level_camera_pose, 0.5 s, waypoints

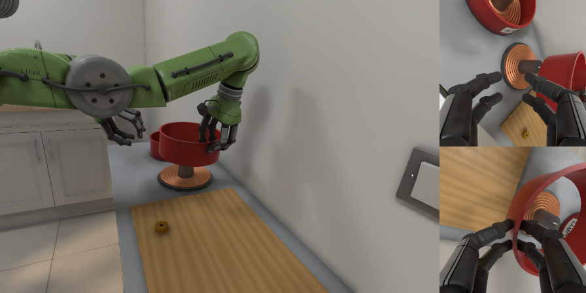R 0 247 636, -20 97 16, -72 -25 65, 0, tips 18 -5 145, 18 8 146, -18 8 146, -18 -6 145. L -248 266 740, 62 75 22, 78 -61 -12, 32, tips 18 24 146, 18 -24 146, -18 -24 146, -18 24 146. Base. Camera 1293, 3 36 93, 100 -7 0
R500562409480597516428475565000t500500500i500500500m500500500r500500500 L438566435562575522578439488032t500500500i500500500m500500500r500500500 B500500500

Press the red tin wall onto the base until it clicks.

R495579424481597517428474564000t499536469i500447444m500447441r500552446 L438566435562575521578438488032
